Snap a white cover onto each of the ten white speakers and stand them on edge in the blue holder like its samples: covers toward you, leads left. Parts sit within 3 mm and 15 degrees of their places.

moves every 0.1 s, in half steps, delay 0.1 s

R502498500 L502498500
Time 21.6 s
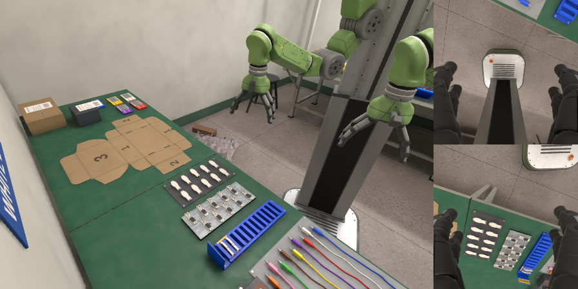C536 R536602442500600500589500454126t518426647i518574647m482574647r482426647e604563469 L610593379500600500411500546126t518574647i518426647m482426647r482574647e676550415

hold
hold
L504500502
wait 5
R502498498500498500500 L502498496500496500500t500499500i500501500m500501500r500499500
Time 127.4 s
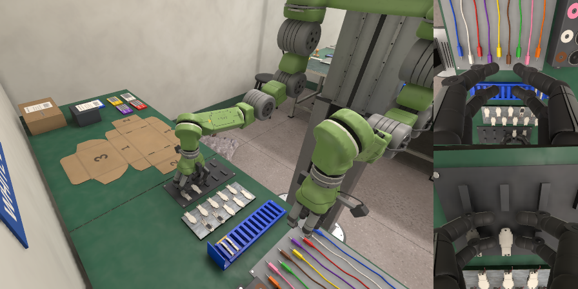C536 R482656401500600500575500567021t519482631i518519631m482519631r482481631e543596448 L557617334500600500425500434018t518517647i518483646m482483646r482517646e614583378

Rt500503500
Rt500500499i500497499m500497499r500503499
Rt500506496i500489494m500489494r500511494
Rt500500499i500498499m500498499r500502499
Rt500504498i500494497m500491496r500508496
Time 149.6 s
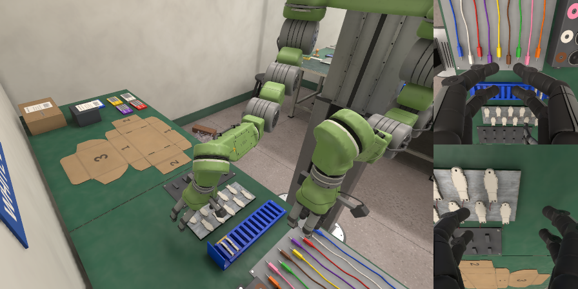C536 R487642361480596519429499430111t519437648i518564648m482565648r482435648e540588415 L557617334500600500425500434018t518517647i518483646m482483646r482517646e614583378

Rm500505499r500495499
hold
Rt500505500i500497500m500497500r500503500
Rt500506500i500495500m500495500r500506500
R502500502500502498500m500495500
Rt500503500i500496500m500496500r500505500
R501500504t500503500i500496500m500496500r500505500
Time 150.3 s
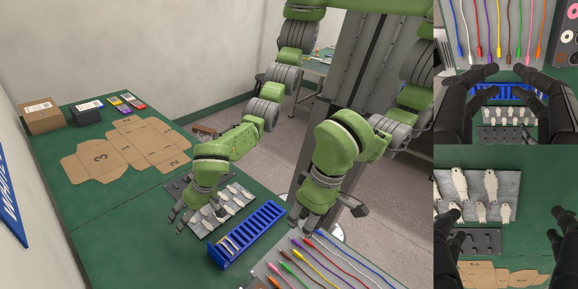C536 R487642361481596520428500430122t518432647i518569647m482569647r482432647e539588414 L557617334500600500425500434018t518517647i518483646m482483646r482517646e614583378

R501500504i500496500m500496500r500505500
R502500502t500502500i500496500m500496500r500505500
Rt500503500i500496500m500496500r500505500
Rm500496500r500505500
Rt500503499i500497499m500496499r500505500
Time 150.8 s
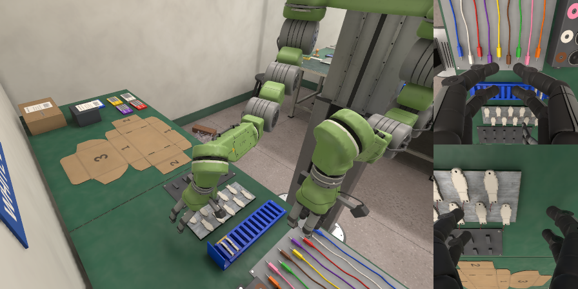C536 R487642361481596520428500431110t518436647i518563647m482562647r482440647e539588414 L557617334500600500425500434018t518517647i518483646m482483646r482517646e614583378

Rt500503499i500497499m500496499r500505500
R502500502t500503500i500496500m500496500r500505500
Rt500504500i500495500m500495500r500505500
Rt500504500i500495500m500494500r500505500
R500498502t500504500i500495500m500495500r500505500
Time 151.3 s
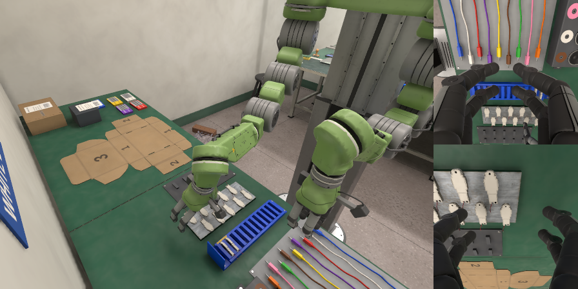C536 R488643361481596520428500431099t518442646i518557647m482555647r482447646e539588414 L557617334500600500425500434018t518517647i518483646m482483646r482517646e614583378

Rt500504500i500495500m500495500r500505500
R499500504t500504500i500495500m500494500r500505500
Rt500504500i500495500r500505500
Rt500504500i500495500m500495500r500505500
R502498502t500504500i500495500m500495500r500505500
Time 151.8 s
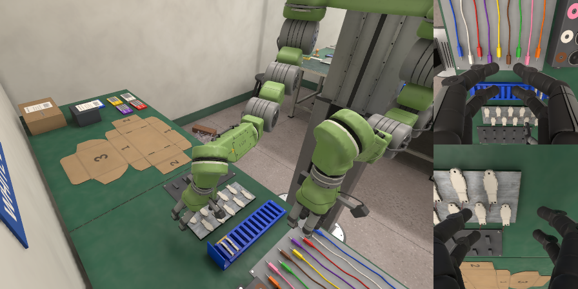C536 R487643361481596520428500431086t518448646i518550647m482548646r482454646e539588414 L557617334500600500425500434018t518517647i518483646m482483646r482517646e614583378

Rt500504500i500495500m500495500r500505500
R502500502t500504500i500495500m500495500r500505500
Rt500504500i500495500m500495500r500505500
Rt500504500i500495500m500495500r500505500
Rt500505500i500495500m500495500r500505500
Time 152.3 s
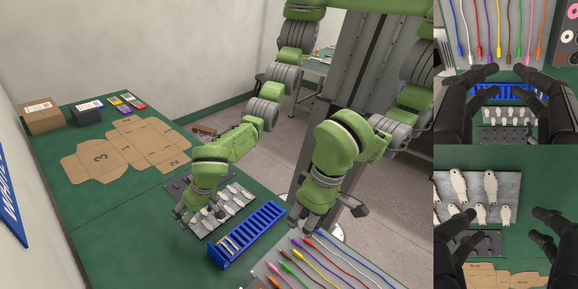C536 R487643361481596520428500431073t518454646i518543646m482541646r482461646e539588414 L557617334500600500425500434018t518517647i518483646m482483646r482517646e614583378

Rt500505500i500495500m500495500r500505500
R502500502t500505500i500495500m500495500r500505500
Rt500505500i500495500m500495500r500505500
Rt500505500i500495500m500495500r500505500
R500498502t500505500i500495500m500495500r500505500
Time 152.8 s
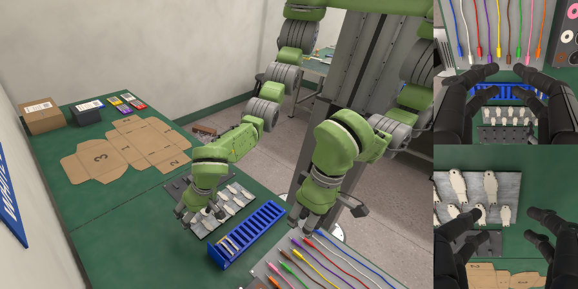C536 R487643361481596520428500431058t518461646i518536647m482534646r482468647e539588414 L557617334500600500425500434018t518517647i518483646m482483646r482517646e614583378

Rt500505500i500495500m500495500r500505500
Rt500505500i500495500m500495500r500505500
R502500502t500505500i500495500m500495500r500505500
Rt500505500i500495500m500495500r500505500
Rt500505500i500495500m500495500r500505500
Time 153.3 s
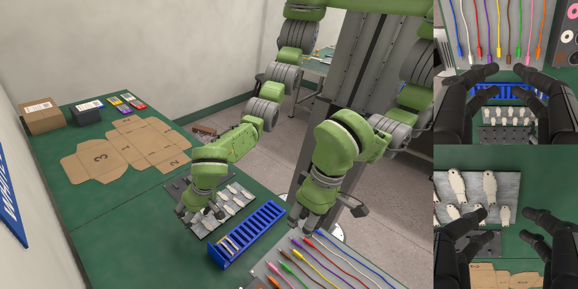C536 R487644361481596520428500431044t518469646i518529647m482527646r482475647e539588414 L557617334500600500425500434018t518517647i518483646m482483646r482517646e614583378

Rt500505500i500495500m500495500r500505500
Rt500505500i500495500m500495500r500505500
R502500502t500504500i500495500m500495500r500505500
R502502502t500505500i500495500m500495500r500505500
R502510502t500504500i500495500m500495500r500505500
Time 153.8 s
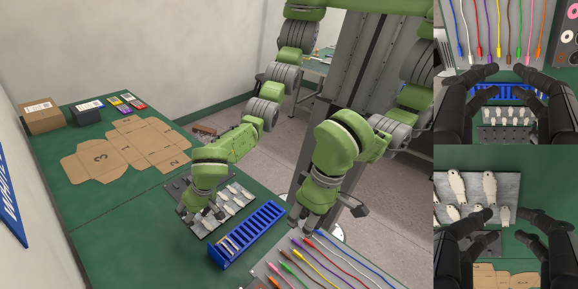C536 R487644360481596520428500431029t518476646i518522647m482520646r482482647e539588414 L557617334500600500425500434018t518517647i518483646m482483646r482517646e614583378

R501520504t500504500i500495500m500495500r500505500
R501524504t500504500i500495500m500495500r500505500
R502520502t500504500i500495500m500495500r500505500
R502512502t500504500i500495500m500495500r500505500
R500508502t500504500i500495500m500495500r500505500
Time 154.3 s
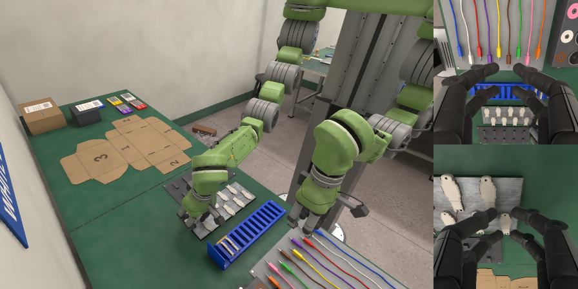C536 R487649360481596520428500431016t518483646i518515647m482513647r482489647e539588414 L557617334500600500425500434018t518517647i518483646m482483646r482517646e614583378

Rt500504500i500495500m500495500r500505500
R499502504t500503501i500495500m500495500r500505500
R494502511t500503501i500495500m500495500r500503500
R488504519t500503501i500495500
R485504520t500503501i500496500
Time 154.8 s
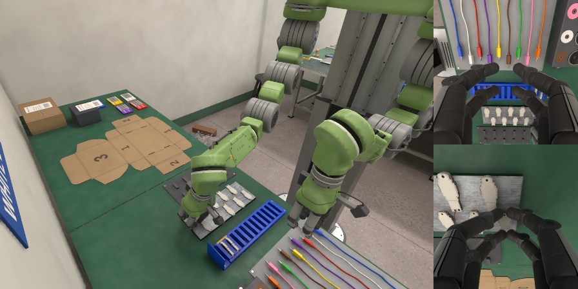C536 R486650361482596520428500431002t518490646i518508647m482507647r482494647e539589414 L557617334500600500425500434018t518517647i518483646m482483646r482517646e614583378

R488498517t500505500i500497500
R497490510t500501500r500503499
R501484506t500502499i500496498m500494498r500506498
R497482508t500498499i500500498m500499498r500501498
R490486515t500492499i500509499m500507499r500492499
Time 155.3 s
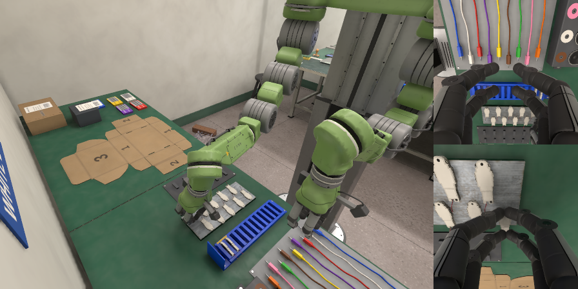C536 R484648364481596519428500431000t518492647i518505647m482507647r482494648e538590416 L557617334500600500425500434018t518517647i518483646m482483646r482517646e614583378

R483490522t500488500i500514500m500513499r500486499
R476496529i500514501m500513500
R474500531
R476504531i500504500
R481504526
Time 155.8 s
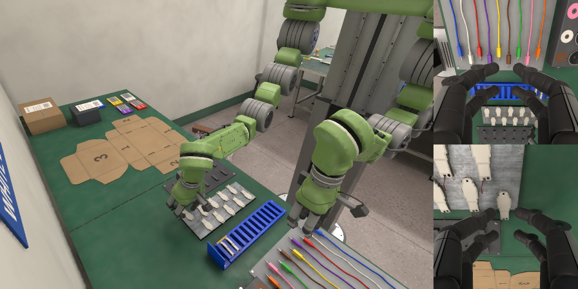C536 R478647370482596520428500431024t518480647i518520647m482520647r482481646e536591419 L557617334500600500425500434018t518517647i518483646m482483646r482517646e614583378

R486502518
R493500511
hold
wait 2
R504506502500500502500
R504516502
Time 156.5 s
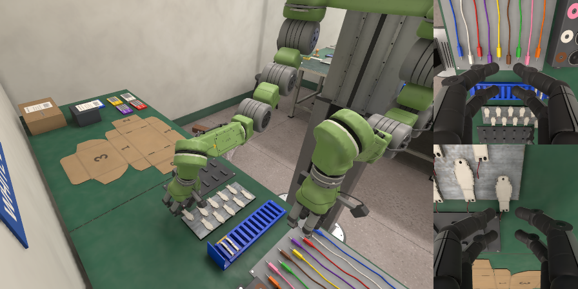C536 R475648373481596520428500431024t518480647i518520647m482521647r482480646e535593422 L557617334500600500425500434018t518517647i518483646m482483646r482517646e614583378

R503518504
R502512502
R502506502
R502502502t500503500i500497500m500497500r500503500
Rt500506500i500495500m500495500r500505500
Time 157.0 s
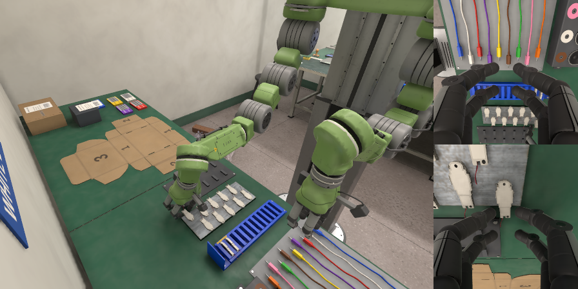C536 R476652373481596520428500431024t518480647i518520647m482521647r482480646e535594422 L557617334500600500425500434018t518517647i518483646m482483646r482517646e614583378

Rm500495500
Rt500506500i500495500m500495500r500505500
Rt500501500i500498500m500498500r500502500
Rt500504498i500494498m500494498r500506498
Rt500508496i500488495m500489495r500511495
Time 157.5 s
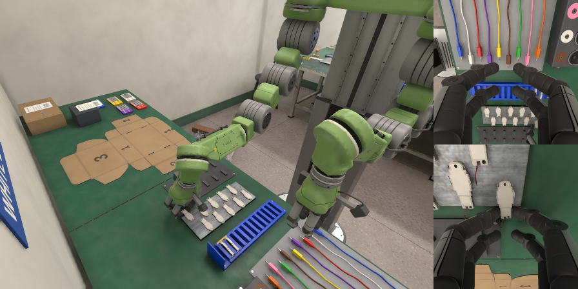C536 R476652373481596520428500431014t518486647i518516647m482515647r482486647e535594422 L557617334500600500425500434018t518517647i518483646m482483646r482517646e614583378

Rt500512495i500483493m500485493r500515493
Rr500511495
Rm500492497
hold
hold
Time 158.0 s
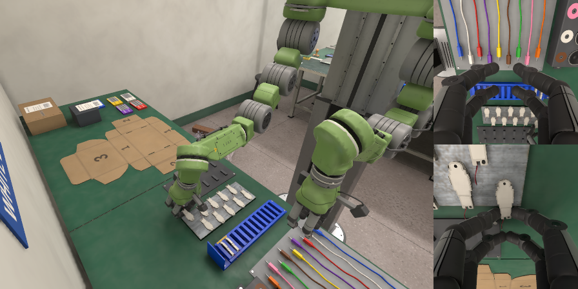C536 R476652373481596520428500431010t518488646i518514646m482506643r482494643e535594422 L557617334500600500425500434018t518517647i518483646m482483646r482517646e614583378

Rr500507497
R502492502
R504482502502496500500
R512468498504480499500
R525458493505458495500
R540458489507434493500
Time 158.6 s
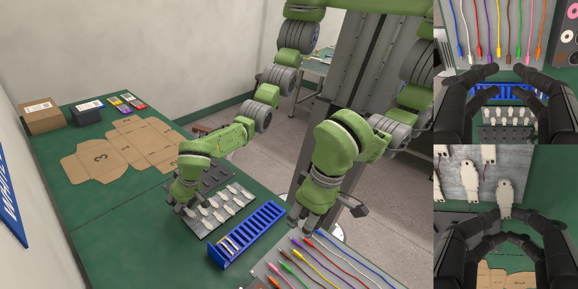C536 R478646372479596518439502421010t518488646i518514646m482506643r482494643e537594422 L557617334500600500425500434018t518517647i518483646m482483646r482517646e614583378

R550466484511416491500
R555474483511408491500
R553478483511408491500
R553484483508408499500
R553486483505406509500
